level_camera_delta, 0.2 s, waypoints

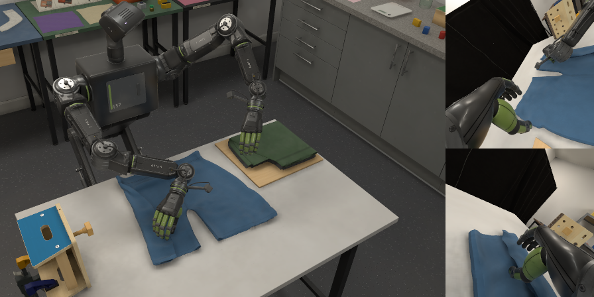R -126 1283 1149, -15 87 -47, -26 -49 -83, 51, tips 15 14 124, 21 80 125, 4 80 125, -12 79 122, -27 81 109. L 136 1120 1443, -5 97 -24, 19 24 95, 62, tips 15 -8 125, 21 -85 125, 4 -85 125, -13 -86 121, -28 -88 109. Base. Camera 1315, 3 62 79, 100 -5 0

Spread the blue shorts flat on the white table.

R491499490500500500499t500501500i500500500m500500500r500499500l500499500 L500500500500500500501t500500500i500500500m500500500r500500500l500501500
